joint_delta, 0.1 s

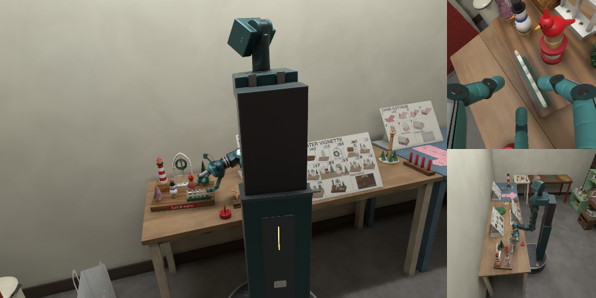R joints -18 -7 125 78 -93 93, 295 278 131, 10 67 -73, 52 -66 -54, 53, tips 0 -35 152, 30 17 152, -30 17 152. Torso joints 619. Base. Camera -922 156 783, 93 0 -36, -4 -99 -10

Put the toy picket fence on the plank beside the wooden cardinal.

R535496610530449601509t500496500i504502501m496502500 B500500500
